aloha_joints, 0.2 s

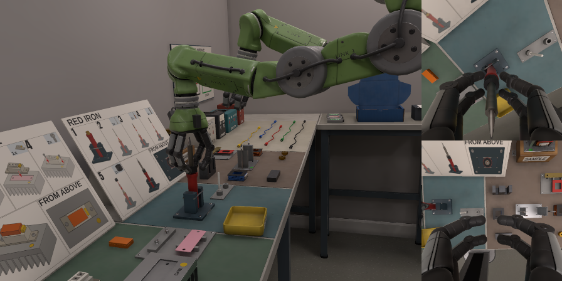R joints 0 -35 96 56 137 123 -133, 513 -198 236, 30 0 -95, 0 -100 0, 17, tips 18 -17 131, 18 16 130, -18 16 130, -18 -16 130. L joints -16 9 56 37 135 127 -155, 559 56 127, 0 0 -100, -60 -80 0, 25, tips 18 21 147, 18 -21 146, -18 -21 147, -18 21 147. Torso joints 826. Base. Camera 211 882 382, 33 -92 -21, -95 -32 -6
[-0.288, 0.148, 0.980, 0.643, 2.356, 2.215, -2.709, 0.20, 0.018, 0.021, 0.147, 0.018, -0.021, 0.146, -0.018, -0.021, 0.147, -0.018, 0.021, 0.147, -0.001, -0.619, 1.683, 0.972, 2.393, 2.150, -2.313, 0.13, 0.018, -0.017, 0.131, 0.018, 0.016, 0.130, -0.018, 0.016, 0.130, -0.018, -0.016, 0.130, 0.826, 0.000, 0.000, 0.000]

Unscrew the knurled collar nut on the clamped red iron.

[-0.288, 0.153, 0.975, 0.641, 2.358, 2.211, -2.706, 0.13, 0.018, 0.016, 0.147, 0.018, -0.016, 0.146, -0.018, -0.016, 0.147, -0.018, 0.016, 0.147, -0.001, -0.619, 1.683, 0.972, 2.393, 2.151, -2.313, 0.14, 0.018, -0.017, 0.131, 0.018, 0.017, 0.131, -0.018, 0.017, 0.131, -0.018, -0.017, 0.131, 0.826, 0.000, 0.000, 0.000]
